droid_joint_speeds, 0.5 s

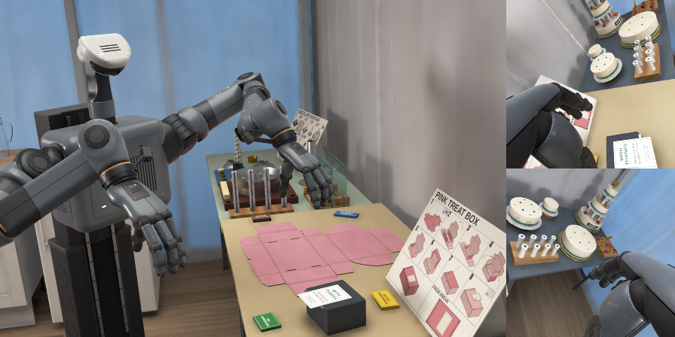R joints 43 65 -20 129 59 -98 55, 545 -212 1158, 0 0 -100, 100 0 0, 96, tips 17 -13 122, 29 106 123, 6 107 125, -18 107 121. L joints -47 109 53 140 74 -59 62, 478 264 1111, 0 0 -100, -100 0 0, 96, tips 17 13 122, 29 -106 123, 6 -107 125, -18 -107 121. Torso joints 682. Base. Camera 1313 -711 1562, -69 67 -28, 71 70 -6

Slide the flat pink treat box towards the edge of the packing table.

[0.01, -0.01, -0.02, -0.03, -0.01, 0.01, -0.01, 0.00, 0.000, 0.000, 0.000, 0.000, 0.000, 0.000, 0.000, 0.000, 0.000, 0.000, 0.000, 0.000, -0.01, 0.04, -0.01, -0.03, 0.01, 0.03, 0.00, 0.00, 0.000, 0.000, 0.000, 0.000, 0.000, 0.000, 0.000, 0.000, 0.000, 0.000, 0.000, 0.000, 0.000, -0.203, 0.000, 0.007]
